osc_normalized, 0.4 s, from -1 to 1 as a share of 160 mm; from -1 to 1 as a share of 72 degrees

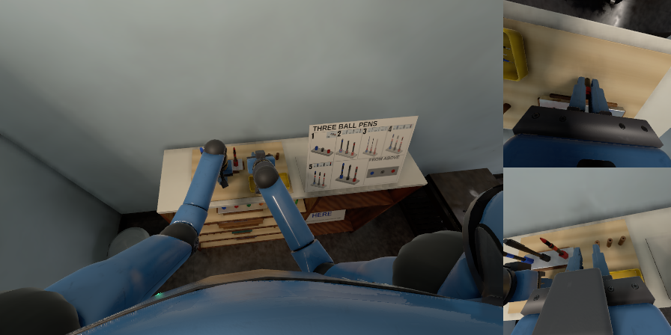R 582 -94 150, 79 0 -61, 0 -100 0, 22. L 549 58 37, 0 -1 -100, 1 100 -1, 12. Base. Camera 98 -9 859, 52 -7 -85, -13 -99 0

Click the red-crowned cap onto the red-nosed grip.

[0.000, 0.000, 0.000, 0.000, 0.000, 0.000, 0.53, 0.039, -0.023, 0.458, 0.000, 0.000, 0.000, 1.00, 0.000, 0.000, 0.000]
